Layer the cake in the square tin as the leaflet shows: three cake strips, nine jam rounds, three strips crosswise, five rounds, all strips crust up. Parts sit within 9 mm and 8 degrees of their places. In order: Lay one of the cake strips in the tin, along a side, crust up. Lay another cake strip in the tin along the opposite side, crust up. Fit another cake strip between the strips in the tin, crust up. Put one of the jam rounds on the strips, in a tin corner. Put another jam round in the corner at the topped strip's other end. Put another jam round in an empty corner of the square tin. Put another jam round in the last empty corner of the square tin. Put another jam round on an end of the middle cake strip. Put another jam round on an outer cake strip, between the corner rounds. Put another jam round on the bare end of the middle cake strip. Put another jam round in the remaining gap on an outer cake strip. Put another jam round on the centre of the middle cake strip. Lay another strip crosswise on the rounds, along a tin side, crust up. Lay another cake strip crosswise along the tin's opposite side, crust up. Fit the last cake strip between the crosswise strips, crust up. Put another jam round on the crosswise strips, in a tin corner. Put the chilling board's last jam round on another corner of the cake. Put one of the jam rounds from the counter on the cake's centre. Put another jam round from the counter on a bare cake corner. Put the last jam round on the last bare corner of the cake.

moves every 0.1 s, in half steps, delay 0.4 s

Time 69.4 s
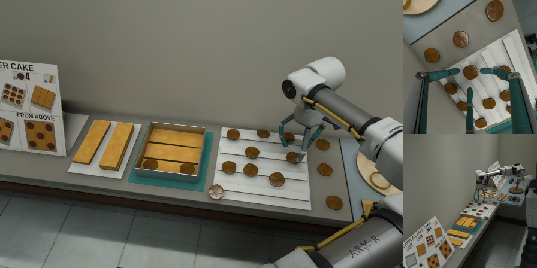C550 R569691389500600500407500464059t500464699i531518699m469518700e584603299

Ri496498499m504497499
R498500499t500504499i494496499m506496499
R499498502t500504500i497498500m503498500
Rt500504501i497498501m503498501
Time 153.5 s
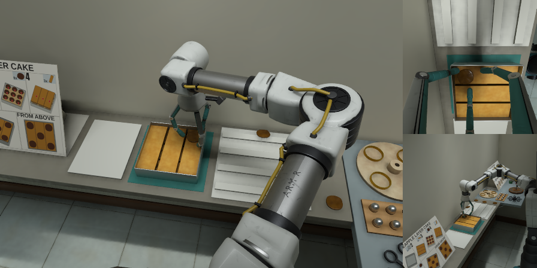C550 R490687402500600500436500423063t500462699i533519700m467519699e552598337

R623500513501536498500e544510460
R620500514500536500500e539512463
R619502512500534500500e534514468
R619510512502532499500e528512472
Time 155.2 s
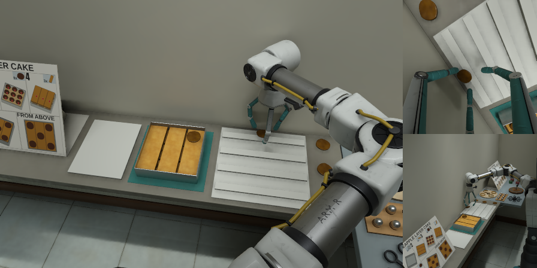C550 R548691409501600501407501464065t500461699i534520699m466519699e571602320

R499514498t500503500i498499500m502499500
R498506499t500504499i495497499m505498499
R498500501t500502500i498499500m501499500
R498498501m500500501
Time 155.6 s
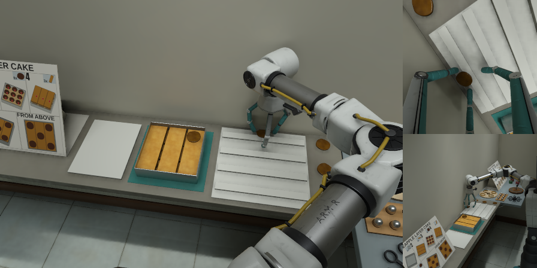C550 R548696409500600502407501464065t500461699i534520699m466519699e571605320

R499498502t500504500i495497500m504497500
R499498502i495497499
Rt500505499i495497499m505497499
R498496501t500504499i496498499m505497499
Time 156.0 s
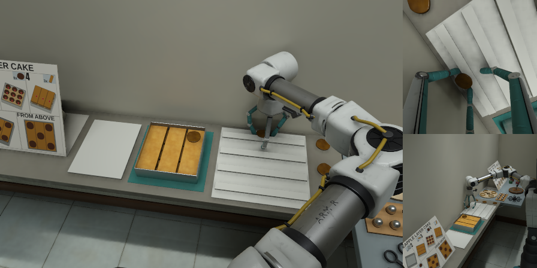C550 R548699409500600502407501464058t500464699i531518699m469518699e571606320

R498494499t500504500i497498500
hold
R499492498t500504500i498499500m504495499
R499486498t500505499m505495499e497490503
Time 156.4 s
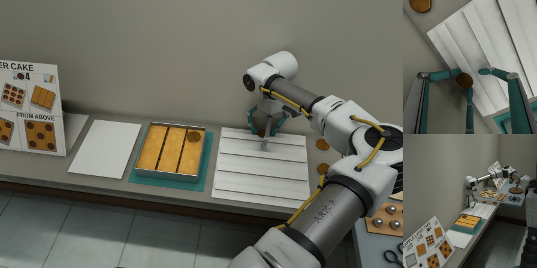C550 R548699410500600502407501464051t500467699i527515698m472517699e571606321

R497482497e497488503
R496484499e498494501
R497490497
hold
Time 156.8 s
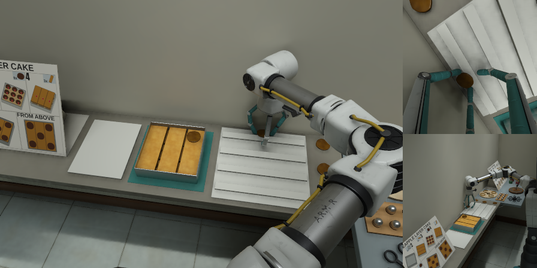C550 R548699410500600502407501464048t500469699i524514698m473517699e571606321

hold
hold
R488478497501498498500
R474460497501494498500
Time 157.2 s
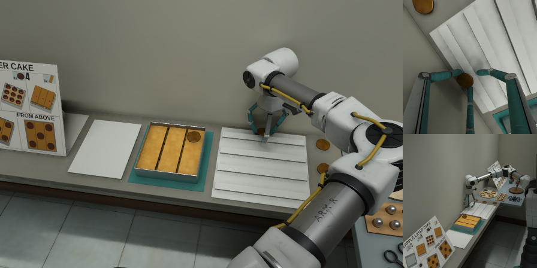C550 R548697410500600502407501464046t500470699i523513698m474516699e571604321

R444444493502484501500
R414444489502476501500
R390450493502470501500m503495499e478476521
R381460496500468500500e466478532
R376470499499466502500e460484539
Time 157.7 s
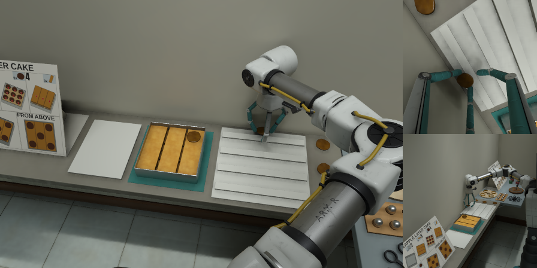C550 R546694410501600502407502463045t500470699i523513698m474516699e571603321

R376480499499468502500e458492540
R374490497501468502500e455496542
R374494497502468501500e454496539
R375496495502468501500e449500542
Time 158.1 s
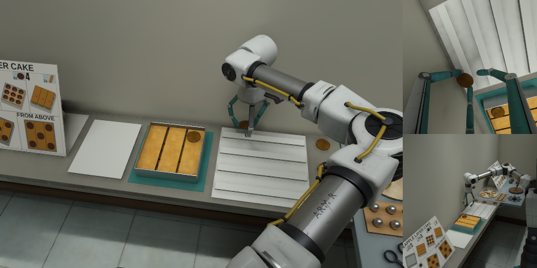C550 R532686409500600503413502450045t500470699i523513698m474516699e567599324

R375498493502468501500e445500543
R375498495501468502500e443500540
R373498494503468503500
R373498494503468503500
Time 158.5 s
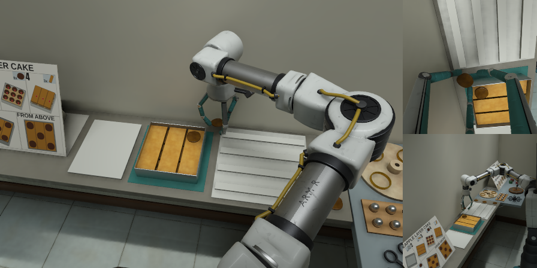C550 R507683409499600504427501432045t500470699i523513698m474515699e559597331

R377500493504470501500
R393514496502474501500e434510536
R414528497502478501500
R448536500
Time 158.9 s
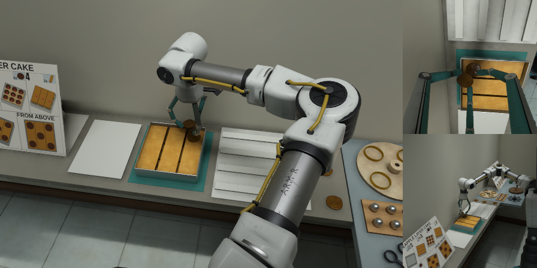C550 R484683408497600504442502418045t500471699i523513698m474515699e548596339

R475534499t500502500m503497500
R494520500t500501500m501499500
Rt500499500i501500500m499500500
Rt500499500i501501500m499501500
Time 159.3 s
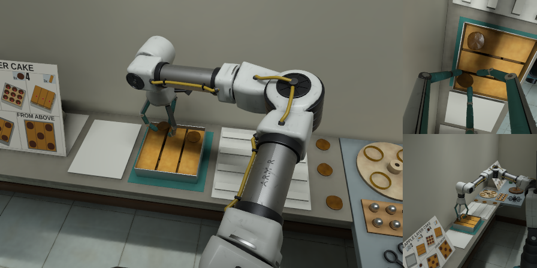C550 R464685408496600505457503410045t500471699i523513698m474515699e536598345

Rt500498500i502501500m498501500
R498498499t500497500i503502500m498501500
Rt500496500i504502500m497502500
Ri505503500
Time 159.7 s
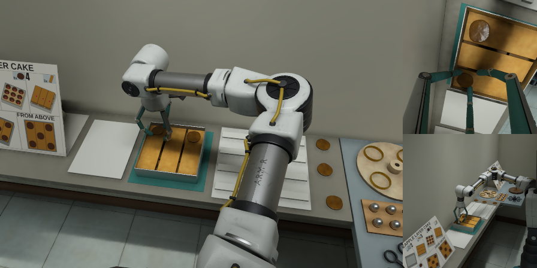C550 R461690408496600505459503409046t500470699i523513698m473516699e534600347

Rt500498500i504502501m498501500
Ri503502501
Ri502501501
hold
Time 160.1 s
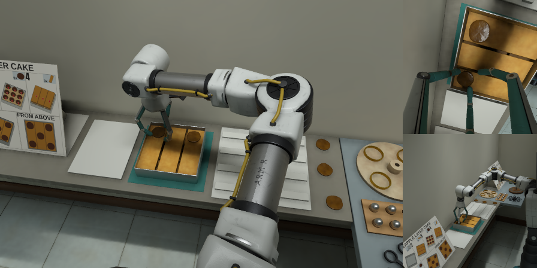C550 R461690408496600505459503409052t500466699i526515698m471517699e534601347

Rt500499500
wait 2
R500480494
R506462487501500498500
R522454467499500498500
R536460445495500496500
R549474428493500496500e554478469
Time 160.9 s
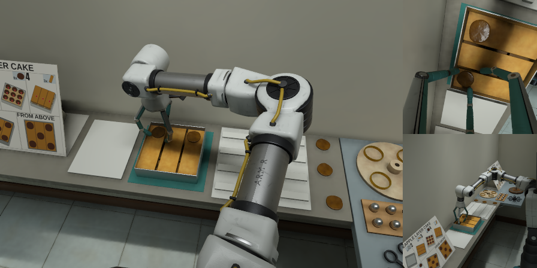C550 R461690408496600505459503409059t500464699i531518699m469518699e534601347

R552486423491500494500e555482467
R546492432e548486470
R533494449495500496500
R517496469497500497500
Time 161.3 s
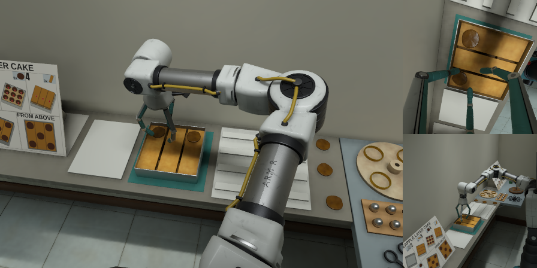C550 R466683402497600504459502409059t500464699i531518699m469518699e539597344

hold
hold
R498498499
hold
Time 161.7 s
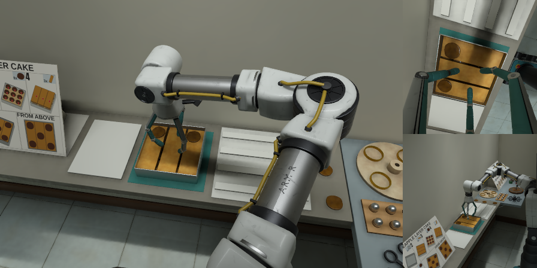C550 R474682390500600501459501409059t500464699i531518699m469518699e548594338

Ri501501500m499500500
Rt500491502i508505502m492505502
Rt500473504i525514504m475514504
Rt500455503i540523502m464521503
Rt500455499i541523498m459523498
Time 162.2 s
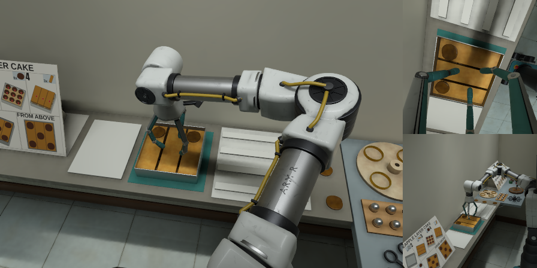C550 R475682389500600500459500409059t500464699i531518699m469518699e549594338

Rt500471496i526515496m473516496
Rt500487497
hold
hold
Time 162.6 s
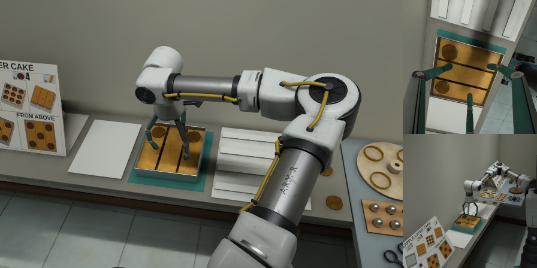C550 R475682390500600500459500409119t500434703i557533704m444532704e549594338

R519498497500504500500t500503500i498499500m502499500
R545498494501508498500t500508500i494496500m507496500
R579500491501516496500t500511500i491495500m510494500
R603500489501520496500t500511499i491495499m509494499e566502450
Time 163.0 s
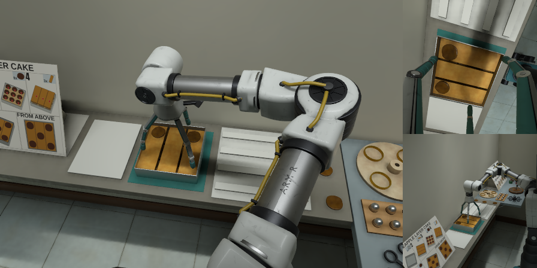C550 R475682390500600500459500409175t500404700i583548700m417548700e549594338

R619500489501524496500t500511499i491495499m509495499e573500439
R624500488501524496500t500512500i491495500m510494500
R624502488502526494500t500513500i490494500m511494500
R624500488504526495500t500513500i489494500m511494500
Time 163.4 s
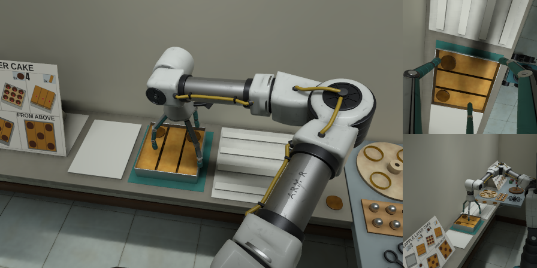C550 R484682389502600500454501411158t500414700i574543700m427543700e554594335

R622500488504524495500t500512500i490494500m510494500e560514431
R622500486504524495500t500513500i490494500m511494500e554510432
R624502488504524495500t500513500i490494500m511494500e547512436
R624500488504526495500t500512500i490494500m511494500e545514434
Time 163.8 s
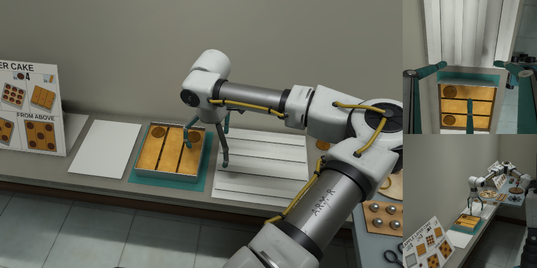C550 R507683387504600501440503420127t500431699i562535700m440535699e567595323

R624500488504526495500t500512498i490494500m510494500e540516436
R624500488503524497500t500511491i489494499m510494493e535514439
R622500488503524497500t500505497i490494491m505497499
R624500488504524495500t500503495i496498498m504498493
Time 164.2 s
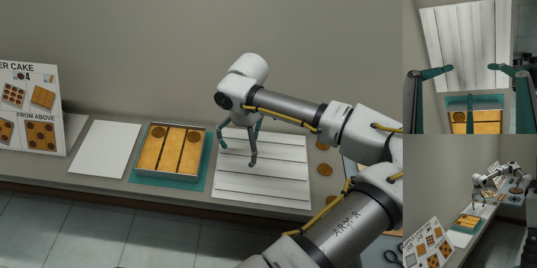C550 R530684385506600502429506430095t500448699i548528699m454527699e577597311

R624500488504524495500t500502499i498499501m502498499
R624500488504524495500t500507498i494497503m508495498
R624502488505526495500t500501500i497498498m502499500
R622506488505524495500t500504499i493496496m506497498e515510461
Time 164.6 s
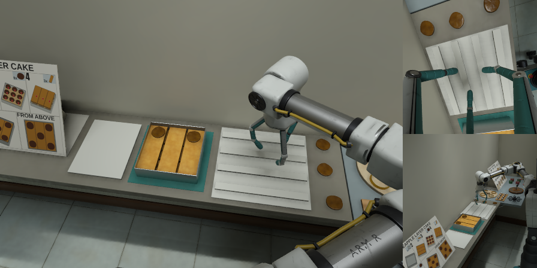C550 R553684383508600503419509442068t500459694i534519694m464521696e584599299

R617520489504520495500t500507498i490495496m509495497
R606534490503516497500t500508498i490494497m510494497
R581544491t500493500i508504497m492504499
R554540494
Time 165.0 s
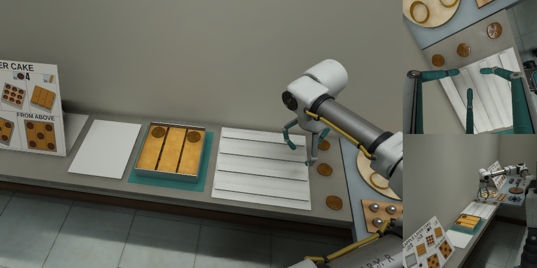C550 R576685382511599504411512456058t500464692i531518695m470517693e588603290

R526522495t500492500m490506500
R509508498
hold
R496496499501500498500
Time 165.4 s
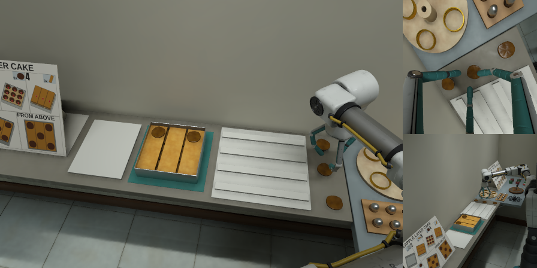C550 R594692380512599504408513464053t500465690i528516691m473516691e590605286

R497496497
hold
hold
hold
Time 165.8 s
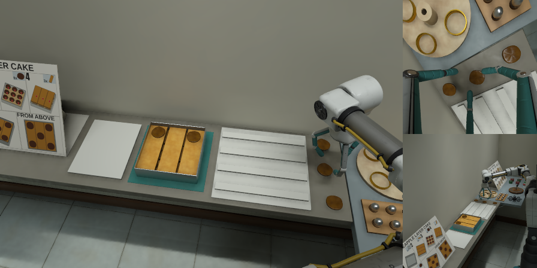C550 R597694380513599505408514464065t500461690i534519690m467519690e590606285

R496514499
R497532497
R499542498
R499538498
R499526498
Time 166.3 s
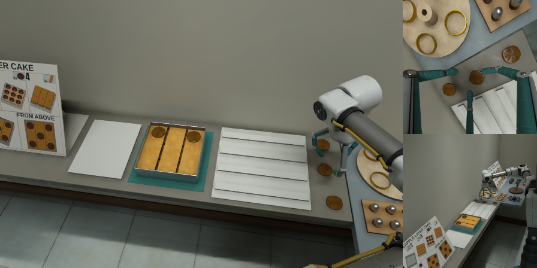C550 R597694380513599505408514464065t500461690i534519690m467519690e590606285

R497516497t500502495i498499495m501499495
R499508498t500504499i495497499m505497499
R499506498t500501496i499500496m501500496
R499504498
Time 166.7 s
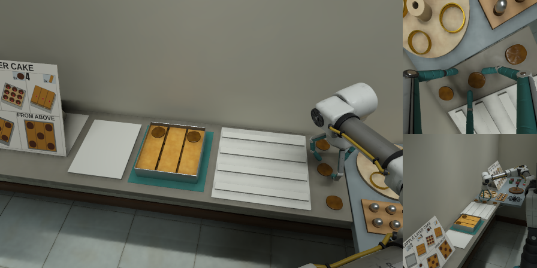C550 R597700380513599504408514464065t500461690i534519690m467519690e590608286

R499506498t500501493i500500493m500500493
R498504499t500503499i497499499m502499499
R498504499t500505498i494497498m506497498
R498504499t500500497i500500497m500500497
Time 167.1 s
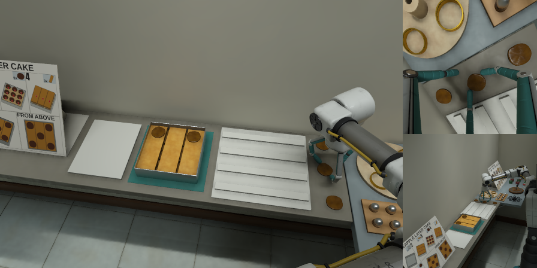C550 R597703380513599505408514464058t500464687i531517688m470517687e590609286

R501506498t500500493i501500493m499500493
R501506498t500499501i500500501m499500501
R501504498t500504498i495497498m504497498
R499504498t500505498i495497498m505497498
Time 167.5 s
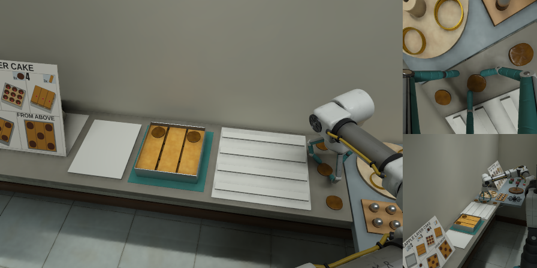C550 R597704380513599505408514464053t500467683i528517683m472517683e590609287

R501510498t500503497i497499497m503498497
Rt500501499i497500499m503499499e498496508
R499506498
Ri497500500m503500500
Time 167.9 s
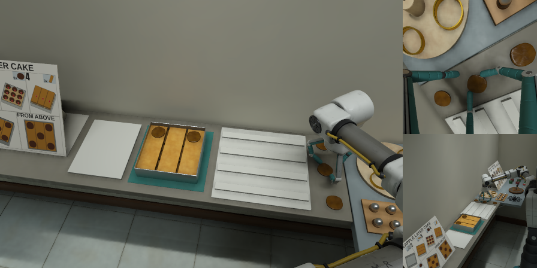C550 R597705380513599505408514464052t500467680i528515680m472516679e590610287

R499502498
R501500498i497500500
R501496498
R498486499
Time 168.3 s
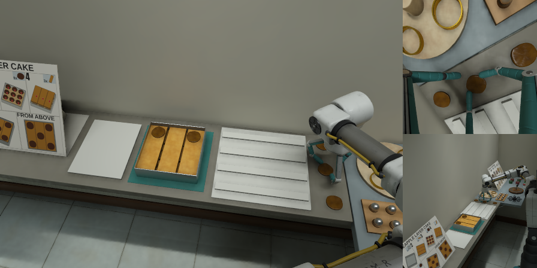C550 R597706380513599505408514464047t500471676i527514676m473514676e589609287

R498480499
R496480499t500500499i497499499m503499499
hold
hold
Rm503500499
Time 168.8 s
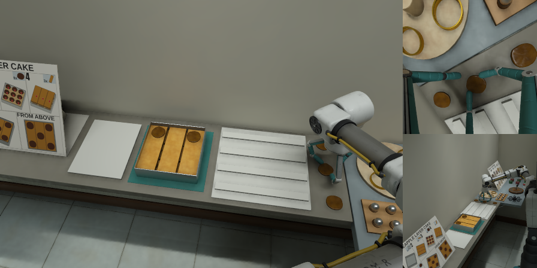C550 R598706380513599504408514464046t500471676i526514676m474514676e589609287

hold
Rm503500498
hold
Rt500500499
Ri497500498
